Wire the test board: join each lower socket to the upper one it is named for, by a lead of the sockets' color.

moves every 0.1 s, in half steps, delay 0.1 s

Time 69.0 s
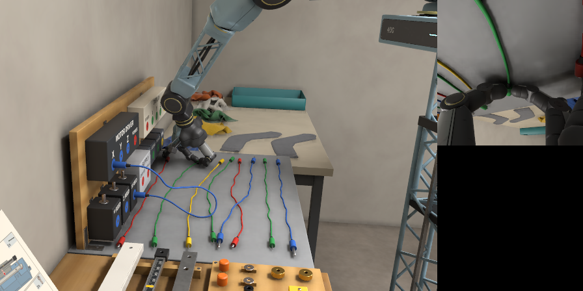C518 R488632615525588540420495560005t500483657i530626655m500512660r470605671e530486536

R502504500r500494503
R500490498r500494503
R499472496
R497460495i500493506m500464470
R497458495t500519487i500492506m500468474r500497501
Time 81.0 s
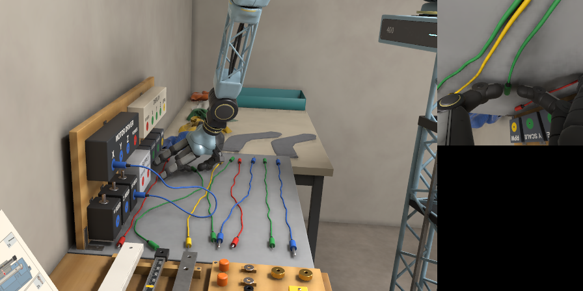C518 R485631594470588537414491450024t500475658i530625656m500522660r470623658e533467527

R505456487503500495500i500498502r500501499
R505456487503500495500i500498502
R506460488503500495500
R505462487503500495500i500501499
R504476491
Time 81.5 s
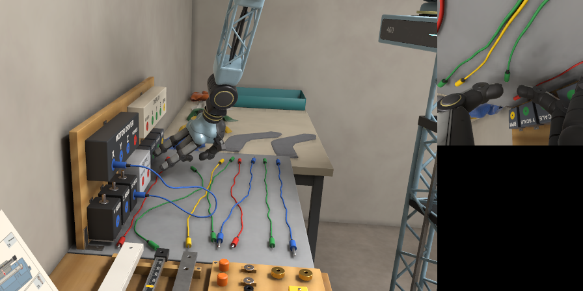C518 R486620591473588539414496449023t500476658i530625657m500522660r470625657e536458522

hold
R500500502
hold
hold
hold
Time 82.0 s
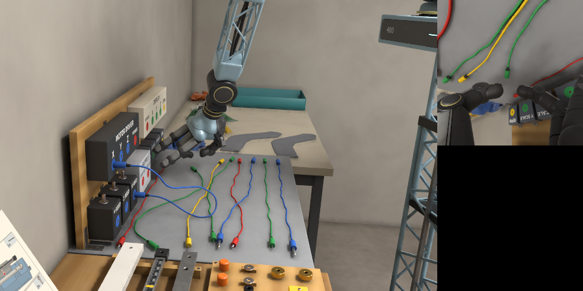C518 R487618590474588539414497450023t500476658i530624658m500522660r470625657e538455520

R494526512
R490548521
R493558522
R493550516
R497540507
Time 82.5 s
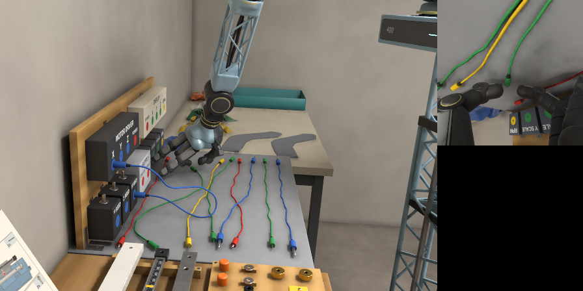C518 R485627594475588540414498450023t500476658i530624658m500522660r470625657e535463523

R500532502
R500518500
Ri500501499
R500508500i500501499
Rt500499501i500501499
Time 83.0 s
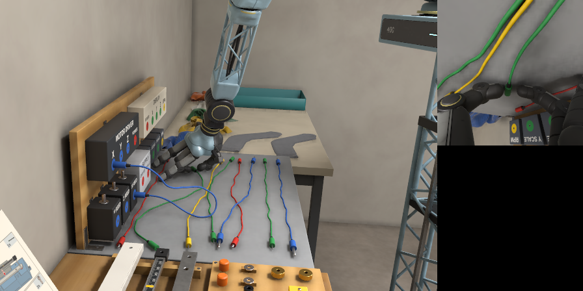C518 R485632595473588538414496450023t500476657i530627655m500522660r470625657e534468525

Rt500501501i500498502m500498500
Rt500504501m500495500
Rm500495500
Rm500495500
Rt500503501m500495500
Rt500503501m500495500
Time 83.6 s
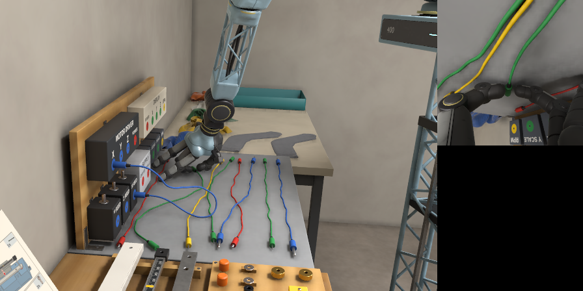C518 R485632595473588539414496450014t500480657i530627654m500517660r470625657e534468525

Rm500495500
Rt500503501m500495500
Rt500499500m500499499
Rt500507496i500495504m500486491r500496503
Rt500516490i500492507m500474481r500493506
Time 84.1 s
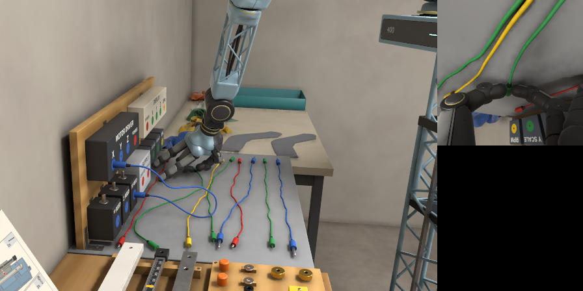C518 R485632595473588539414496450007t500482658i530627655m500512661r470625657e534468525

Rt500522485m500467473r500493506
Rr500492506
Rt500524485m500466473r500492506
Rr500492506
Rr500492505
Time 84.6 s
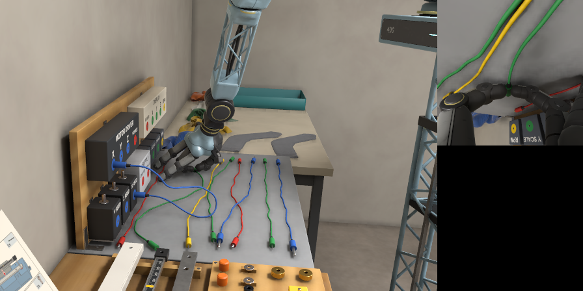C518 R484632594473588538414495450006t500482657i530626655m500511659r470614665e534468525

Rt500523484m500465472r500492505
Ri500493506r500492505
Rr500492505
hold
R502504500
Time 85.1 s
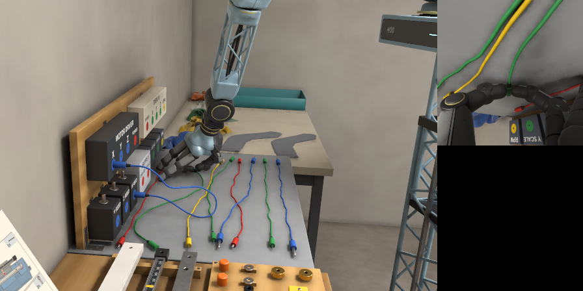C518 R484632594473588538414495450005t500483658i530626656m500511660r470603673e534468525

R503490497
R505474497
R505460495i500493506m500465471
R503458493t500521486i500492506m500468476r500498500
R501474496t500518488i500492506m500473480r500496502
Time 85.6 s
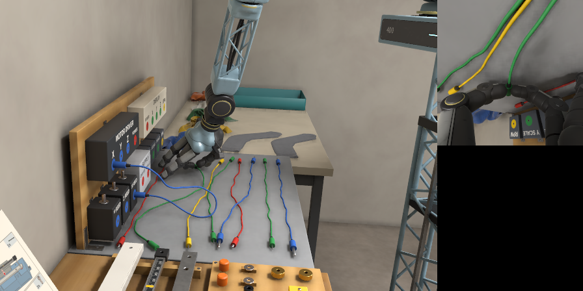C518 R485627594474588539414497450005t500483658i530619661m500511660r470599675e535464523

Rt500515491i500492506m500477485r500494503
Rt500511493i500492505m500482489r500494503
Ri500492505r500498500
R502496500500498500500i500492505r500501499
R506484492498486502500i500492505r500501499
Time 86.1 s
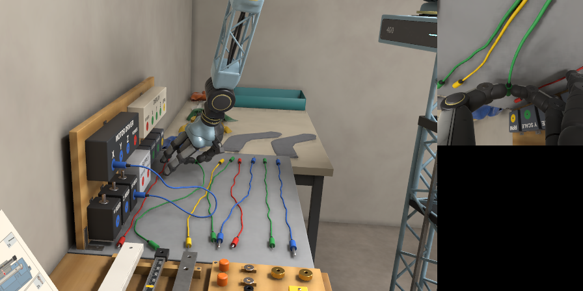C518 R485624593474588539414497450005t500482658i530607670m500511661r470592678e536461522

R509472486498470502500i500492504
R512466481497462503500t500513492i500495502m500481487
R512464479495462503500t500515490i500497501m500477484r500501499
R510468481493464506500t500517488i500497501m500474481
R508474482491464506500t500519487m500471478
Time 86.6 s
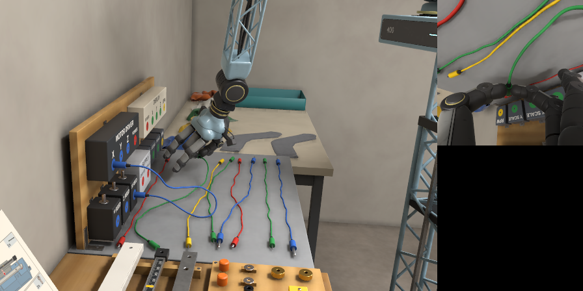C518 R487617589464588530429494430005t500483658i530597675m500511661r470593677e536451527

R507480484488466509500t500522485m500468475
R504486483482468510500t500524483m500465471
R503494485478470511500
R499500486474472512500t500525482m500463470
R497504488472476512500
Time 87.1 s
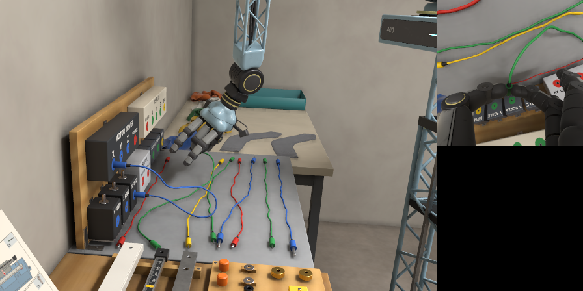C518 R489612584451587506454480413005t500483658i530595676m500511661r470594676e534443545

R495508489468478511500
R492514492466478512500
R488516492466480512500
R484518493465480510500
R478518493465480508500
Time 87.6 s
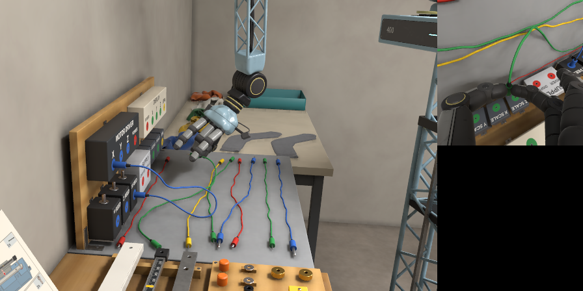C518 R487615580444578473475453415005t500483659i530595676m500511661r470594676e531448575

R465522498466480506500
R449524503470480505500
R440524505476480503500
R442520507482484502500
R462512504490492500500
